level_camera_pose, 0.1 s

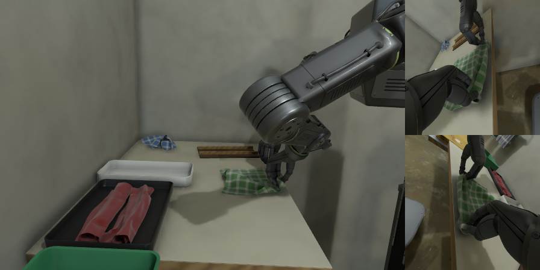R 258 341 1009, 0 100 0, -65 0 -76, 0, tips 13 38 102, 19 47 105, 4 47 105, -11 42 103, -24 44 92. L 246 340 828, 0 100 0, 53 0 -85, 0, tips 13 -38 102, 17 -49 105, 4 -48 104, -11 -45 103, -23 -46 92. Base. Camera 373, 1 24 97, 100 -2 0
R565585502500600500435500424000t500500500i500500500m500500500r500500500l500500500 L562585457500600500553500415000t500500500i500500500m500500500r500500500l500500500 B500500500

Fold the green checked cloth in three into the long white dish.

R565586502500600500435500424000t501512494i499490496m500496498 L562585457500600500552500415000t501488494i500509497m500503499
